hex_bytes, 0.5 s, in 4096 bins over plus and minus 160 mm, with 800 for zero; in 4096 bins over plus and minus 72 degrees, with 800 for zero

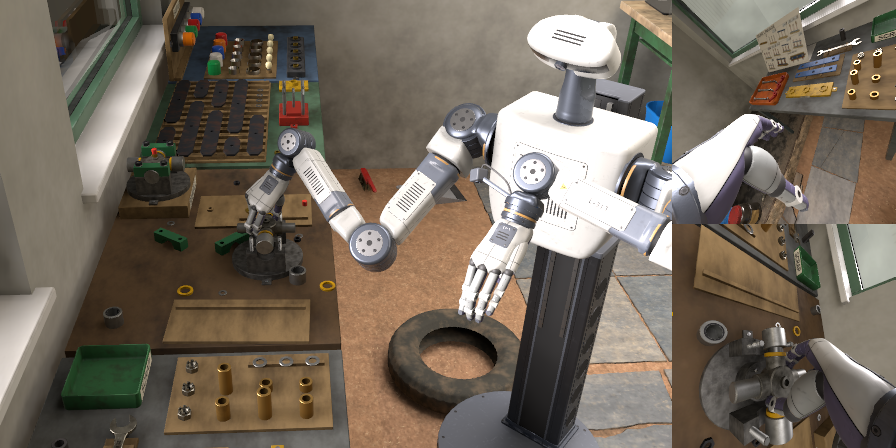R -168 976 1581, -14 95 29, -62 15 -77, 51, tips 19 17 124, 21 82 126, 8 83 125, -10 43 56, -22 42 51. L 263 784 1043, 0 100 0, 66 0 75, 96, tips 15 12 123, 21 -106 124, 4 -106 125, -13 -107 122, -28 -104 102. Base. Camera 1085, 0 52 85, 100 -1 0

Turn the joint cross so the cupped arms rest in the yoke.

81C81888B7FA7FE7EA9F7800800800800800800800800800800800800800800800800800800800800800000800800800800800800800800800800800800800800800800800800
